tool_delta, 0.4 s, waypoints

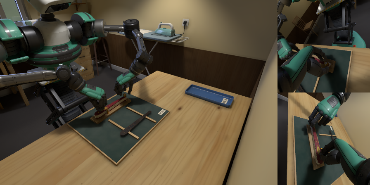R -188 437 580, 0 100 0, 98 0 19, 0, tips 15 41 124, 24 50 125, 7 50 126, -10 41 60, -22 40 55. L -79 437 714, 1 100 2, 100 -1 9, 29, tips 15 -25 124, 24 -69 125, 6 -69 125, -10 -40 66, -22 -39 60. Base. Camera 508, 0 52 85, 100 1 0

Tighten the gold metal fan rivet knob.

R500500500t500504499i500498500m500498499r500500500l500500500 L501499499501500400499t500500500i500500500m500501500r500500500l500500500 B500500500
